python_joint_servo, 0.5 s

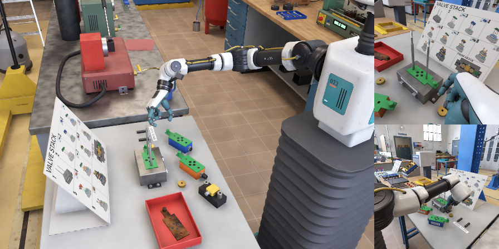R joints 6 67 83 103 -62 -14, 440 -477 943, -6 48 -88, 99 15 2, 37, tips 15 11 112, 15 82 113, 6 43 74, -10 40 66, -21 39 60. Torso joints 382. Base. Camera 906 539 1725, -41 -71 -58, -87 48 2
arm.servo_j([0.101, 1.163, 1.456, 1.795, -1.079, -0.242])
arm.gripper.move(0.037)
arm.move_thumb(0.015, 0.011, 0.112)
arm.move_index(0.015, 0.082, 0.113)
arm.move_middle(0.006, 0.043, 0.074)
arm.move_ring(-0.010, 0.040, 0.066)
arm.move_little(-0.021, 0.039, 0.060)
torso.move(0.382)
base.move(0.000, 0.000, 0.000)

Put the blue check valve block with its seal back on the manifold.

arm.servo_j([0.411, 0.995, 0.929, 1.833, -1.570, -0.746])
arm.move_thumb(0.015, 0.012, 0.112)
arm.move_index(0.015, 0.083, 0.114)
arm.move_ring(-0.010, 0.040, 0.065)
base.move(0.000, 0.000, -0.001)
